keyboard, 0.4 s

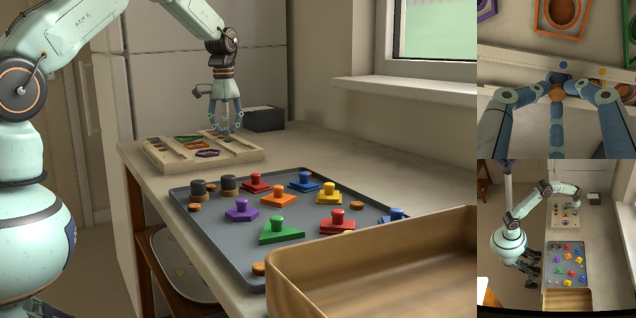R -48 263 1324, 0 100 -1, -4 1 100, 22, tips 0 -18 147, 17 10 147, -17 10 147. Base. Camera 321, -1 26 97, 100 5 0

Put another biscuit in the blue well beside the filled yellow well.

> a1 f8 w2 x4
